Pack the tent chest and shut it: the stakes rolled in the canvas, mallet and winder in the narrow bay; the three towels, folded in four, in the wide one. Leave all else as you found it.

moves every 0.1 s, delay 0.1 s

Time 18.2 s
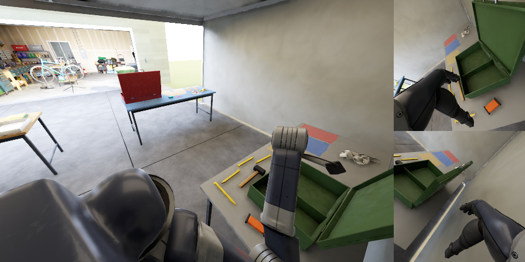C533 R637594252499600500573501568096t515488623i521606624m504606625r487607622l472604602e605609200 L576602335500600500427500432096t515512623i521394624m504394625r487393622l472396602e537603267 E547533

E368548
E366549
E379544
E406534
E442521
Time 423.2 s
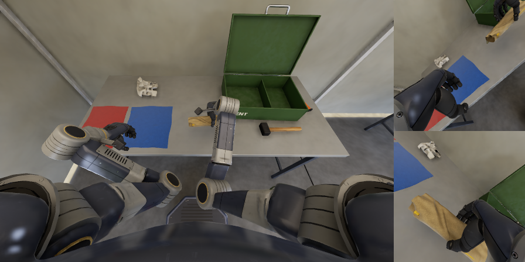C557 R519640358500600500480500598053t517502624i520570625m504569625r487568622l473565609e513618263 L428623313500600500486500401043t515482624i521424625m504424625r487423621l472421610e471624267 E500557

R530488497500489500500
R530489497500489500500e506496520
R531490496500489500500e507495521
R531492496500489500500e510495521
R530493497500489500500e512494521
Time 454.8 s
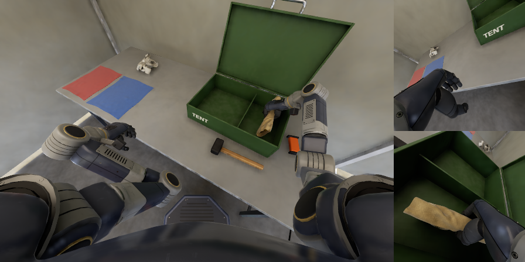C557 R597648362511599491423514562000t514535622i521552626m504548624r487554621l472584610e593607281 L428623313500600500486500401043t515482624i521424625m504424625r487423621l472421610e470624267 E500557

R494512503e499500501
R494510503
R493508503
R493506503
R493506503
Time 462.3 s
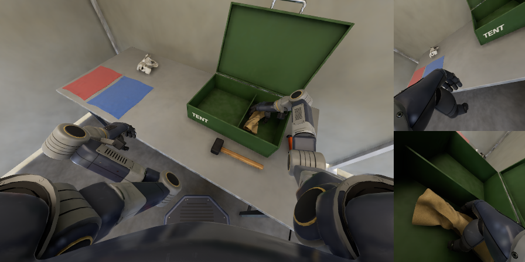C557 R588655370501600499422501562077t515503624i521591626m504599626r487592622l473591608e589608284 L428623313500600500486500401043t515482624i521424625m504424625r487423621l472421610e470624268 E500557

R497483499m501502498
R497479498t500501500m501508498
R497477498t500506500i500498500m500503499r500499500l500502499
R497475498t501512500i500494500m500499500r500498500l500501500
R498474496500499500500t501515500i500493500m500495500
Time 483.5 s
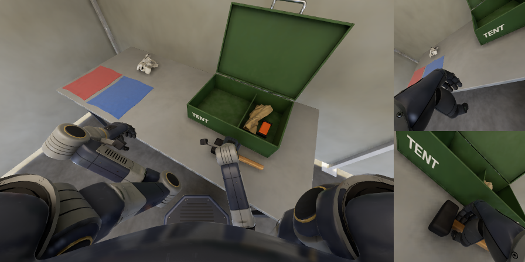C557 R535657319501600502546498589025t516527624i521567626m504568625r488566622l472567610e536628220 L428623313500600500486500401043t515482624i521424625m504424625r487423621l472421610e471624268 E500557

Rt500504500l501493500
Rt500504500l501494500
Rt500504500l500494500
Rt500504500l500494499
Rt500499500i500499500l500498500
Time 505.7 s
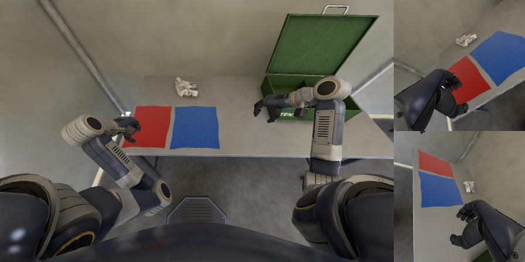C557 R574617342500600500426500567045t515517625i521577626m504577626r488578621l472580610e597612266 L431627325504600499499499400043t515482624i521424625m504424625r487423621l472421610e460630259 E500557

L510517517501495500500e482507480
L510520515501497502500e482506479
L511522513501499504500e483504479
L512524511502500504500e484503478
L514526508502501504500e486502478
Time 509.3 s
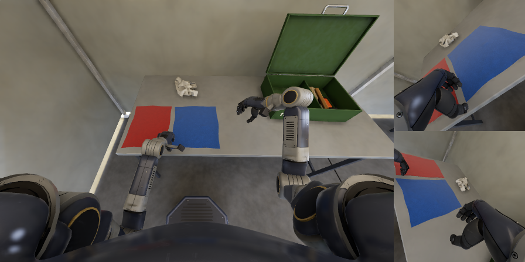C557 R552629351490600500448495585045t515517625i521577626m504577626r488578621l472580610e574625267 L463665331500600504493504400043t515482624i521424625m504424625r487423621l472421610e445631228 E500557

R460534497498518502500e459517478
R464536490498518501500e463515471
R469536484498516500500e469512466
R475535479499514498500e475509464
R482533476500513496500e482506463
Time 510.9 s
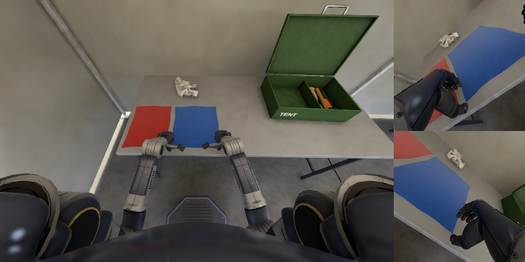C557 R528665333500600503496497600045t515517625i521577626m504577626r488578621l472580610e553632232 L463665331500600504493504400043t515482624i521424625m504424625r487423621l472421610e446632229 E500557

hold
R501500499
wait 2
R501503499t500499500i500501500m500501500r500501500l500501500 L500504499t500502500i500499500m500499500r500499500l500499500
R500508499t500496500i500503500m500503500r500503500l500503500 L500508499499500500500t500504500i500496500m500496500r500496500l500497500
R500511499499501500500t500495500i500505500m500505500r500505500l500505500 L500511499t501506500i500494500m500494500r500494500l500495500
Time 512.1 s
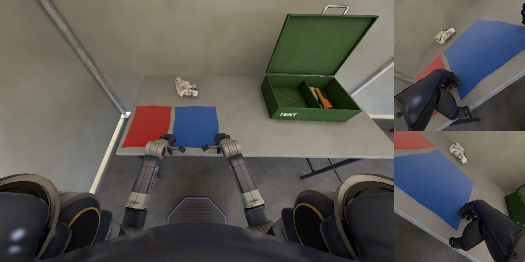C557 R529674332500600500496500600060t515509625i521584626m504585626r487585621l473587610e552632232 L463674331500600500493500400060t515491624i521416625m504416625r487415621l472413610e446632229 E500557

R500509499498500500500 L500508499498500500500
R500507499498500500500 L500507499497500500500
R500505499498500500500 L500505499
R500503499 L500504498
R500502497502500500500 L500503496502500500500
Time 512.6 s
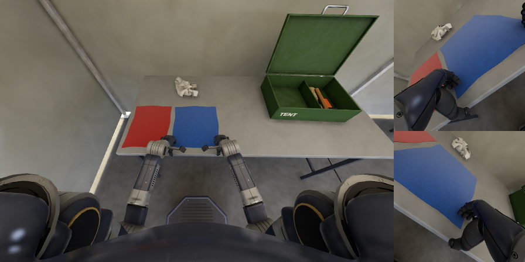C557 R529678332500600496496504600064t515507625i521586626m504586626r487586621l473587610e553632233 L463677331500600497493497400063t515492624i521414625m504414625r487413621l472411609e446632231 E500557

R500502494504500500500 L500504493503500500500
R500503490506500500500 L499504490505500500500
R500503488508500500500 L499505488507500499500
R500503488509500501500m500499500 L500505487509500499500
R500504490510500501500i500501500r500499500l499500500 L500505488509500499500i500501500
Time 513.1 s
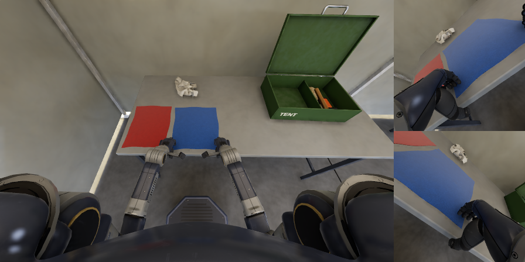C557 R529679329500600507496493600064t515507625i521586626m504587625r487586621l473587610e552631225 L463678328501600507493507400064t515492624i521413625m504413625r487413621l472411609e446630223 E500557

R501504491511501500500t501505500i500499500r500496500l499497499 L500506490510500499500m501502501
R500505491512500500500t500501500m500498500r500500501l500501499 L500506491512499499500t500499500i501500500m500500501r500501500l500502500
R500505491513500500500t500505500r500497500l500498499 L500507491513500499500i500501500m500503500l500499499
R500505490514500500500t500499500r500502500l500503500 L500507491513500499500m500504500l500501500
R500505490514500501500r500501500 L499507491513500499500t500495500i500502500m500502500r500504500l500503500
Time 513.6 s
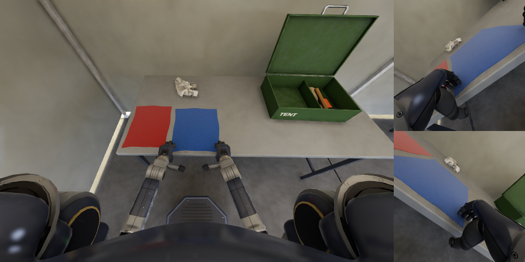C557 R529681325500595532497468595060t515511625i521586626m504586625r487584621l473586609e547625209 L463681324502595532494532405064t515492624i521414625m504412625r487414621l472412609e447625209 E500557

R499504492512500501500l500502500 L500506492512500499500t500499500i500501500m500503500r500501500l500501500
R499502495507500501500m500499500 L500504494507500499500t500501500
Rt500499500e488496498 Lt500502500m500504500r500498500
L501501499500500500500
hold
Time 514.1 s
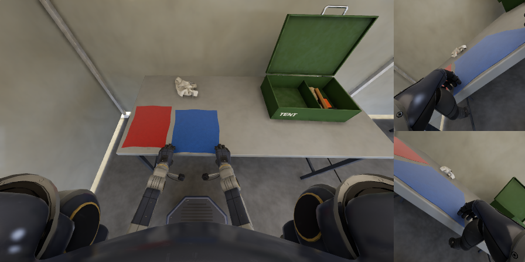C557 R529682323498590543497457590061t515509625i521586626m504585626r487586622l472588609e537621205 L463682323503590543494543410062t515491624i521415625m504413626r487415621l472413609e450623205 E500557

Rr500499500l500499500e495500501 Li500501500
R500502498504500500500t500503500m500499500r500495500l500495500 L500503497504500500500
R500503494510500500500t500500499i500501500r500499500l500497500 L500505494509500499500
R500503494509500500500t500503500i500499500r500496500l500497500 L500504494508500499500m500503499
R500501496504500500500t500499500r500502500l500503500 L500502496m500504499
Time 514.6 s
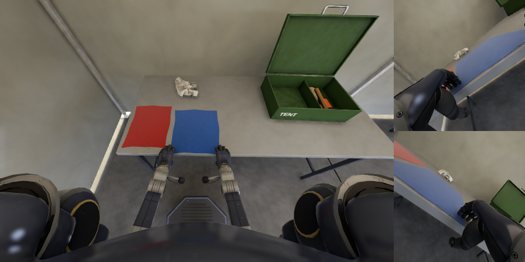C557 R529683321498586551497449586060t515510624i521586626m504584626r487583622l473584609e533619204 L463683322504586551495551414061t515491624i521415625m504414625r487414621l472413609e454621203 E500557

Re505501499
R500501499503500500500i500499500 L500502498503500500500t500499500i500501500m500502500r500501500l500501500
R500503496508500500500 L501504495508500500500i500502500
R500504492511500500500i500499500 L501505493511500499500t500497500m500501500r500506500l500505500
R500504492511500500500l500499500 L500505493511500499500t500492500i500504500m500502500l500505500
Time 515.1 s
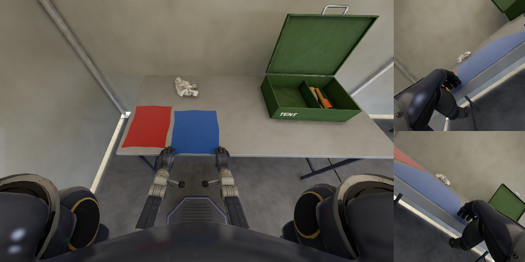C557 R529684320499580560497440580059t515510624i521584626m504584626r487585622l473587609e534619203 L463684320504580560495560420060t515490624i521415625m504415625r487416621l472415609e457621202 E500557

R500504494510500501500 L500504494509500499500t500499500i500502500r500499500l500499500
R500503496508500501500 L500503496508500500500t500502500r500497500l500497500
R500502497505499500500 L500502498505500500500
L500501499l500499500
Rt500501500 Li500502500
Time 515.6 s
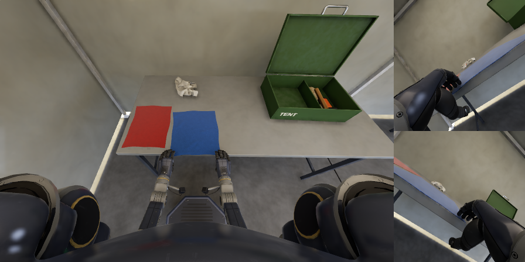C557 R529685318498572570497430572059t515509624i521584626m504584626r487585622l473586609e535620204 L463685319505572569495569428059t515490624i521416625m504416625r487416621l472414609e458621203 E500557

hold
hold
R499498501 Lm500502501
R499496502 Li500503500
R500496503
R501497504 Lm500502500
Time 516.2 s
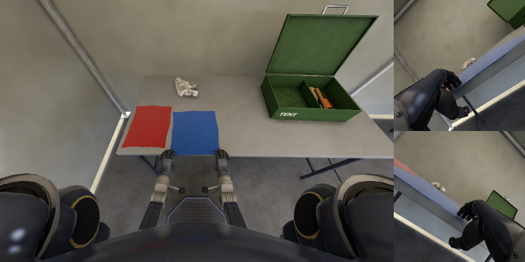C557 R529684319498572569497431572059t515510624i521584626m504584626r487585622l473586609e535620204 L463685319505572569495569428059t515490624i521416625m504416626r487416621l472414609e458621204 E500557

R501499506
R500500508
R500500508 Lm500502499
R500500507
R500502504
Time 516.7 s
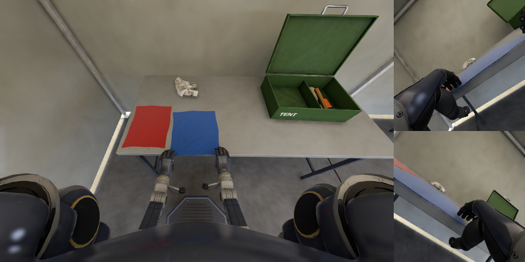C557 R529684323498572569497431572059t515510624i521584626m504584626r487585622l473586609e535621206 L463685319505572569495569428058t515490624i521416625m504417625r487416621l472414609e458621203 E500557

R500503501
R500503500
R500503500
R500502499 Lm500501500
R500500498
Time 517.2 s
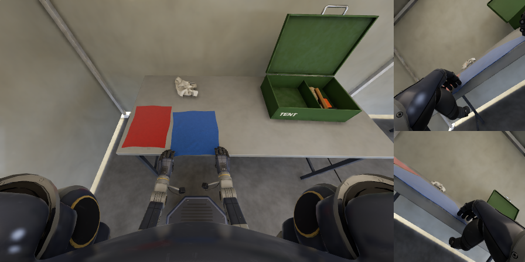C557 R529685323498572569497431572059t515510624i521584626m504584626r487585622l473586609e535622208 L463685319505572569495569428058t515490624i521416625m504417625r487416621l472414609e458621203 E500557

R500500495m500499500
R500500493 Li499502500
R500500492
R500500492
R500500493
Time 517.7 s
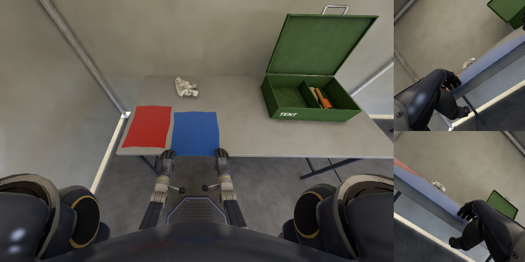C557 R529685320498572569497431572059t515510624i521584626m504584626r487585622l473586609e535621205 L463685319505572569495569428058t515490624i520416625m504417625r487416621l472414609e458621204 E500557

R500500495 Li500502500
R500500497
hold
Rm500499499 Li501502500
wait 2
Rm500499500
R500501500
hold
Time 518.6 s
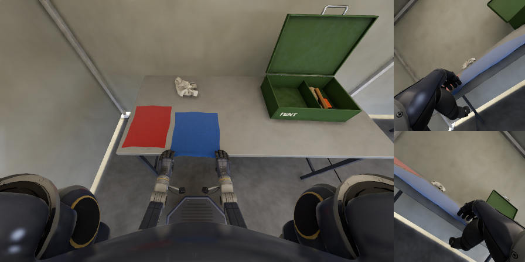C557 R529685319498572569497431572058t515510624i521584626m504584625r487585622l473586609e535620204 L463685319505572569495569428058t515490624i521417625m504417625r487416621l472414609e458621204 E500557

Lm499500500
hold
Ri500499499
L500501500
R499499501501500500500t500503500r500494500l500495500 L500500501501500500500i500503500m500501500
R499497503502500500500t500501500i500499500r500499500l500500499 L501498503502500500500i500503501
R499495504503501500500l500501500 L501496505503500500500t500499500i500502500m501502500r500501500l501501500
R499494505504501500500r500502500 L501495506504500499500m501501500
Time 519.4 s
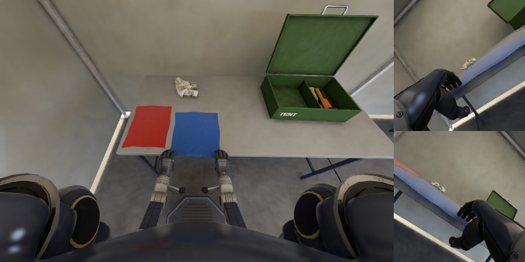C557 R528685319498571570497429571056t515512624i521583625m504583625r487581622l473583609e535620205 L463684319505571570495570429058t515490624i521418625m503417625r487416621l472414609e458621204 E500557

R499493506504500500500i500499500l500500501 L501494506504500499500
R500494507504499500500l500499500 L501494507503500500500t500499500i500499500l500501500
R500494507503500501500t500503500i500498500r500499500l500498500 L501494507503500500500t500499500m500501500r500501500l500501500
R500496507503500501500t500508499i500496500m500498500 L501495507503500500500
R501496506t500503500i500498500m500499500 L500496506503500500500t500499500
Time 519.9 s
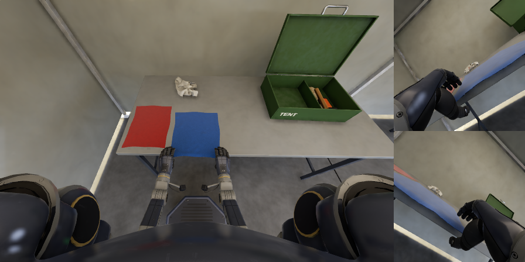C557 R528681323497566575498425566054t515513624i521581625m504583625r487583622l473584610e535622207 L464681323505566575496575434056t515489624i521418625m504418625r487417621l473416609e458623207 E500557

R500495504501500500500t500498500i500501500 L500495505
R500493503501500500500 L500494503
R500493502 L500492502
R500492501t500499500r500499500 L500492500i500501500l500501500
R500492499m500499500 L500493500
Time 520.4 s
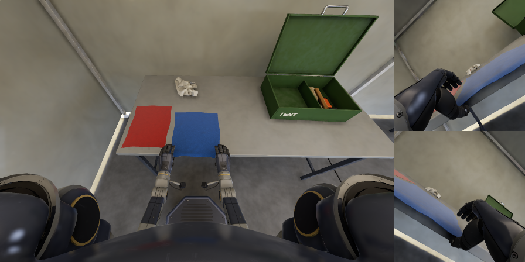C557 R528678325497564577498423564054t515513624i521582625m504582625r487582622l472584610e535622207 L464678326505565576496576436055t515488624i521418625m504418625r487418621l473416609e458623207 E500557

R500493499t500503500i500498500r500494500l500495500 L500493500t500497500i500502500m500501500r500506500l500506500
R500493499t500508499i500496500 L500493499t500492500i500504500m500502500
R500493499t500503500i500498500 L500493499t500497500i500501500m500501500
R500493500499500500500t500499500m500499500r500502500l500503500 L501493499t500501500m500501500r500498500l500497500
R500494501t500498500i500500501m500498500r500502500l500502500 L500494501499500500500t500502500i500501500m500502500r500498500l500497500
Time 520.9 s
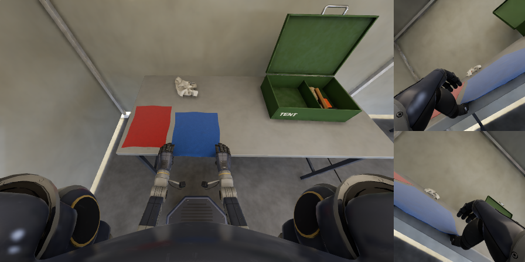C557 R528674325497564576498424564048t515517624i521579625m504581625r487577622l472579610e535620205 L464674326505565576496576436048t515483624i521421625m504420625r487423621l473422609e458622205 E500557

R500495501498500500500r500502500 L500495501497500500500i500501500r500498500
R500497501497500500500t500502500i500499500m500500501r500496500l500495499 L500496501t500498500m499500500r500504500l500505500
R500498501t501508499i500496499m500499500 L500498501498500500500t500491499i500504500m500501500r500505500
R500500501498500500500t500501500i500499499m500500501r500496500l500496500 L500500502498500500500t500499500i500501500r500505500l500505500
Rt500505500i500496500m500498500r500497500l500498500 Lt500494499i500504499m500503499r500504500l500503500
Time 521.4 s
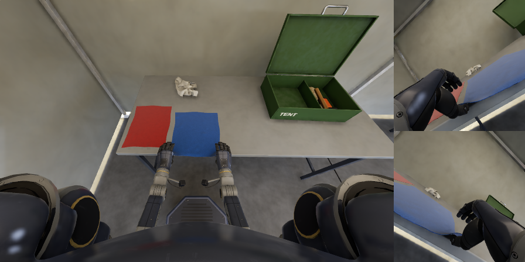C557 R528673326497567574498426567043t515519624i521577625m504579625r487575622l472577609e535620204 L464672326505568574496574433043t515481624i521423626m504421625r487425622l473423609e457621204 E500557

R501501501499500500500t499501501m500497500r500499500l500499500 L500501501499500500500t500499500i500503500m500503500r500501500l500501500
R500502501499500500500m500494500 L500502501498500501500t500498500i500502500m500501500r500502500l500502500
R500502501t500503500m500497500r500497500l500497500 Lt500494499i500504500m500501500l500502500
R500501500499500500500t500502500i500497500m500497500r500498500l500498500 L500501500499500500500t500498500i500503500m500505500
R500501499498500500500t500504500i500495500m500494500r500496500l500496500 L500502499t500497500i500505500r500503500l500503500
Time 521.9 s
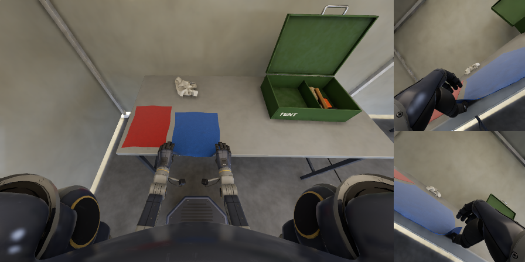C557 R528674327497569572498428569037t515522624i521574625m504574626r487572622l472574609e535620205 L464673327505569572495572431036t515476624i521428625m504424625r487428621l473426609e457622204 E500557

R500501499t500499500i500498500m500497500r500497500l500497500 L500502499499500500500t500499501
R500501499499500499500t500506499i500498499m500498499r500496500l500496500 L500501498498500500500t500498501i500504500m500504500r500504500l500504500
R500502498t500503500i500497500m500496500 L500501498t500497500i500503500m500504500
R500502498499500500500t500504500i500496500m500495500r500496500l500496500 L500501498499500500500t500496500i500504500m500504500r500504500l500504500
R500502498t500503500 L500501498m500504500
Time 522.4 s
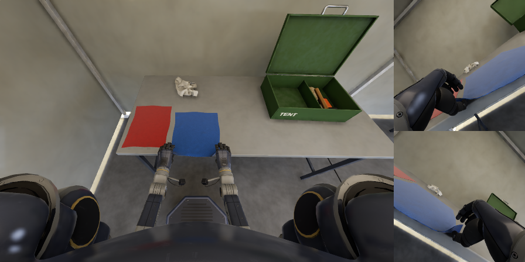C557 R528675326498571571497429571027t515527624i521569625m504569625r487567622l472569609e535620205 L464674326505571570495570429026t515474624i521433625m504432625r487433621l472431609e457622204 E500557

R501501498499500500500t500504500i500496500m500495500r500496500l500496500 L500501498499500500500t500496500i500504500m500504500r500504500l500504500
R500501498498500500500i500496500m500496500 L500502498t500497500i500503500m500504500
R500501498t500503500i500496500m500495500r500495500l500496500 L500501498499500500500t500496500i500505500m500504500r500504500l500505500
R500501498499500500500t500503500i500496500m500496500 L500501498t500496500m500504500r500503500l500503500
R500502498499500500500t500504500i500496500m500495500r500495500l500495500 L500501498499500500500t500496499i500502499m500501500r500505500l500505500
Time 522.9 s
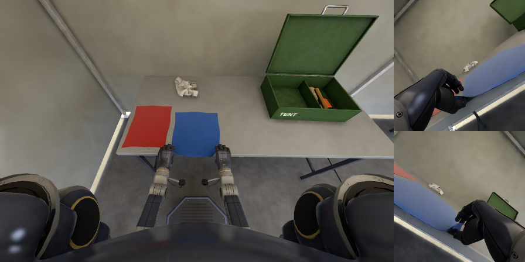C557 R528675325498572569497431572017t515531624i521563625m504562626r487563622l472564609e535620204 L464675326505572569496569428016t516469624i521438625m504437625r487437621l472436609e457621204 E500557

R500501498499500500500t500504500i500496500l500497500 L500502498498500500500t499498500i500503500m500503500r500503500l500503500
R501501498499500500500t500504500i500496500m500496500r500496500l500496500 L500501498t499496500i500504500m500505500r500504500l500504500
R501501498499500500500t500504500i500496500 L500501498
R500501498t500504500i500495500m500494500r500494500l500495500 L500501498499500500500t500496500i500505500m500505500r500505500l500505500
Rt500504500i500495500m500494500r500494500l500495500 L500501498t500496500i500505500m500505500r500505500l500505500
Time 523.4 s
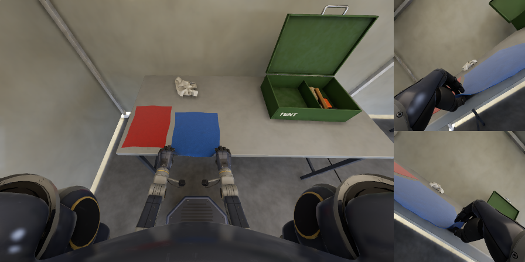C557 R528676324498574567497433574004t515537624i521557625m504556626r487556622l472558609e535619204 L464676325505574567495567426004t515463624i521444625m504443625r487443622l472442609e457621203 E500557

R500500499t500504500i500495500m500494500r500494500l500495500 Lt500496500i500505500m500505500r500505500l500506500
R500500499499500500500t500504500i500495500m500494500r500494499l501495500 Lt500496500i500505500m500505500r500505500l501506500
Rt500505500i500494499m500495499l501495500 Lt500495500i500506499m500505500r500505500
Rt500507499i500493498 Lt500493500m500506500r500504500
Rt500509497i499494498m500496498 Lt500493498m500502499
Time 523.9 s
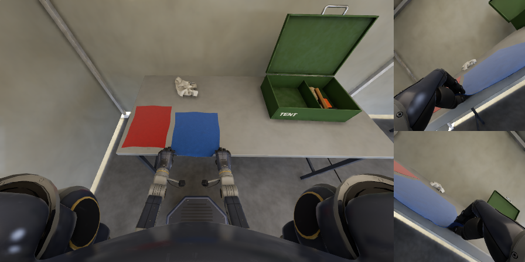C557 R528677324498575567497433574000t515538626i522552626m504550627r487547621l473550609e535619203 L464676324505574567496567426000t515461626i522448626m504449626r487451622l473450609e457621203 E500557

Rt501516495i499491497m501494497l500499500 Lt501485495i499509497m500504498
Rt502523491i498488495m501492496 Lt502478491i498514495m501506496
Rt503523491i498488495m501492496 L501501501t502476491m501507497
hold
Li497513495
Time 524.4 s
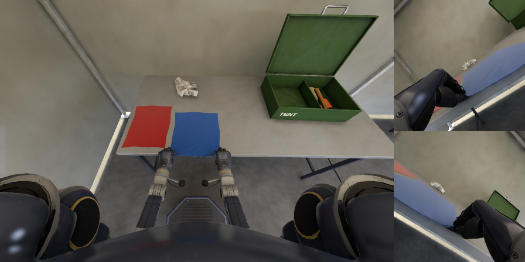C557 R528676324498575567497433574000t513540625i520551626m504550627r487547621l473549609e535619203 L464677325505574567495567426000t515459625i522449626m504451626r487453622l473451609e457621203 E500557

hold
Li498514494
hold
hold
hold
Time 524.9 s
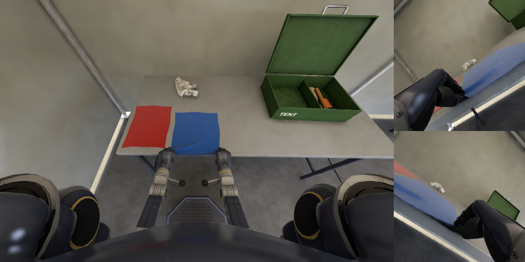C557 R528676324498575567497433574000t513540625i520551626m504550627r487547621l473549609e535619203 L464677325505574567495567426000t514459625i521449626m504451626r487453622l473451609e457621203 E500557

hold
hold
R501497500 L500496500
R501493501 L500492501
R500489502 L500489502
R500487503 L500487503
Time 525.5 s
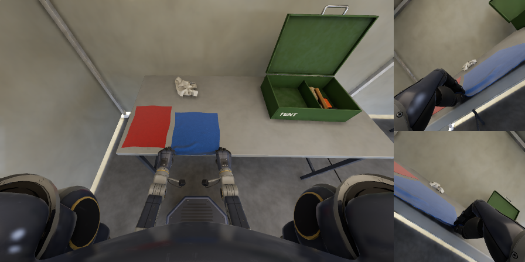C557 R528675324498575567497433575000t513540625i520551626m504550627r487547621l473549609e535619203 L464675325505574567496567426000t514458625i521448626m504450626r487453622l473451609e456621203 E500557

R500485503 L500485504
R500483504 L500483505
R501482506 L500482506
R501480508 L500480506
R500478510501499500500 L501478508
